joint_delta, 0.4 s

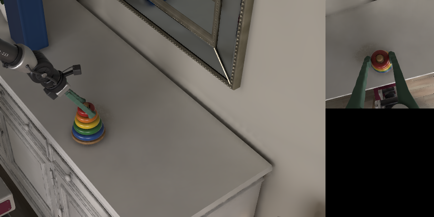R joints 10 0 6 135 -1 12 1, 479 -39 119, 52 -5 -85, -8 -100 1, 56. Torso joints 188. Camera -136 -1199 1320, 46 57 -68, 79 -61 3

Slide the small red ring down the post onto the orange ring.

R498501499501494498507523
